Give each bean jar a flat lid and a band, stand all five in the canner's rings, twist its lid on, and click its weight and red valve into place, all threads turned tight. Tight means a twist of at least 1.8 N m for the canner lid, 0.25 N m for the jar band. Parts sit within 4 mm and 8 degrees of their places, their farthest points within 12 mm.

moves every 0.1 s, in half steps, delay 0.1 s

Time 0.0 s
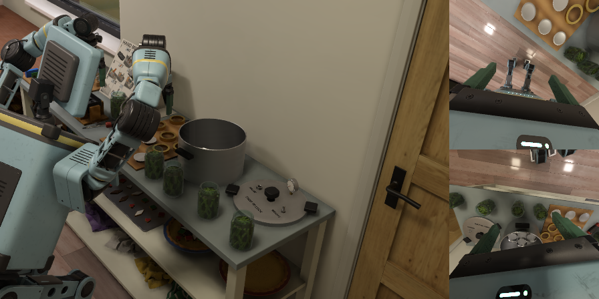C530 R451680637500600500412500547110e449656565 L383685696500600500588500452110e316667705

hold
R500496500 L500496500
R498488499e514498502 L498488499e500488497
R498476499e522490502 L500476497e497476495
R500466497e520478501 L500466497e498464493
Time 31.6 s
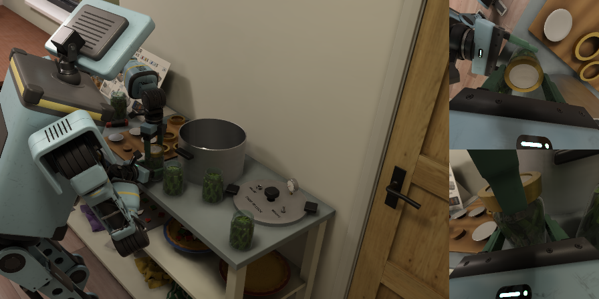C530 R449758670559523578580500440075e442751555 L446741668500600499544501590072e398665725

R497498500503492500511
hold
hold
hold
L500488500503494500500
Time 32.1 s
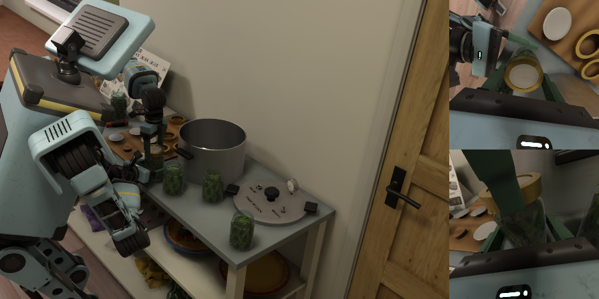C530 R449758670557522579581500442086e443750554 L446741668500600499547501588072e398666725

L500470500503482500500e499476498
L502438499502464499500e492460499
L500406500499444498500e482448500
Re503498500 L501390502499434498500e479444500
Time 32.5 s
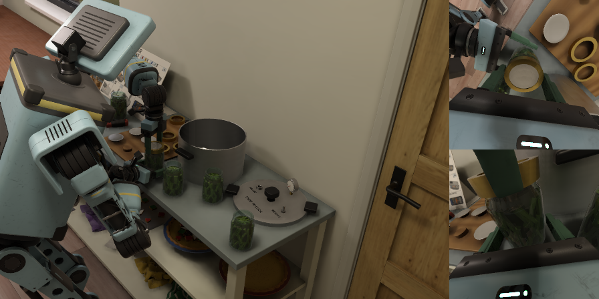C530 R449758670556522580582501443086e444750554 L446735668499600500534500594072e398662725

L502392506499430498500e479444494
L505398515500430500500e475446498
L512394529500430497500e472450498
L518414548500428500500e472464501
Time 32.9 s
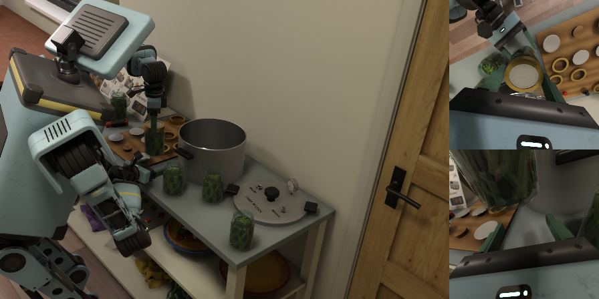C530 R449758670556522580582501443086e444749554 L446712670500600500484500599072e393649725

L530428566499428498500e473472502
L543446574499430498500e483478499
L552460576502430499500e500488494
L561472571502430499500e514490488
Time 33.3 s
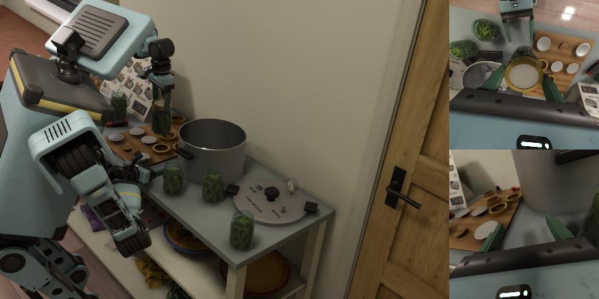C530 R449758670556522580582501443086e444750554 L453697683500600499436501577072e388643725

R500500500 L570480566500430500500e530492480
L578486557500432500500e548494470
L586494548500432500500e560500462
L591498535502430499500e566504454
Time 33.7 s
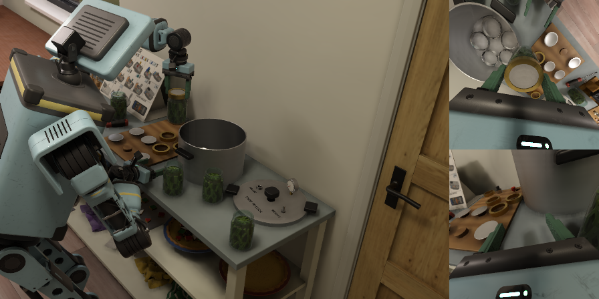C530 R449758670556522580582501443086e444750554 L467693697499600499406500534072e394642721

L593502526502430499500e580510442
L584506515500438500500e575518441
L563506506500452500500e558516448
L538502502502470499500e535508464
